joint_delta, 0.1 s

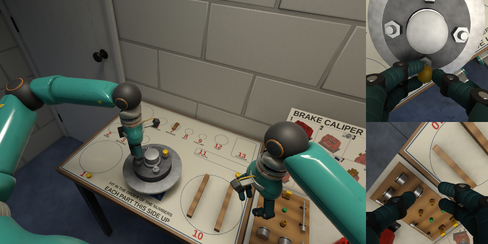R joints 111 88 -55 117 113 -105 15, 420 -270 211, -1 -1 -100, 71 70 -1, 27, tips 0 -23 145, 12 21 146, -12 22 146. L joints 122 62 -70 112 -73 96 -53, 445 103 170, 0 0 -100, -67 -74 0, 9, tips 0 14 145, 12 -12 146, -12 -13 147. Torso joints 379. Base. Camera 113 -192 710, 68 28 -67, 42 -91 5

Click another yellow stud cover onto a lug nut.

R500500500500500500500501t500500500i500500500m500500500 L483501494510483487502491t500483492i500512495m500515494
